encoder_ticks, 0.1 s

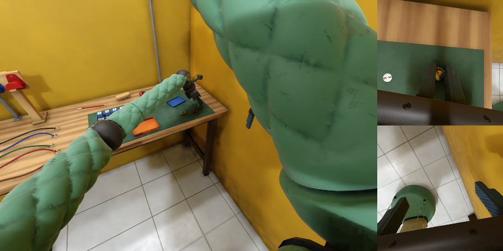R joints 132 -18 136 129 -110 -45 -86, 555 -461 154, 0 0 -100, 0 -100 0, 110. L joints 70 -6 -68 49 78 -68 140, 941 -324 39, 4 -53 -85, -100 -7 0, 14. Torso joints 637. Camera 146 -26 600, 71 -20 -67, -27 -96 0
3545,1839,3595,3510,800,1531,1073,110,2841,1977,1280,2602,2935,1277,3646,14,637

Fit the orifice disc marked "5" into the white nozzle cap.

3545,1839,3595,3510,800,1531,1073,110,2839,1972,1280,2593,2934,1281,3641,13,637
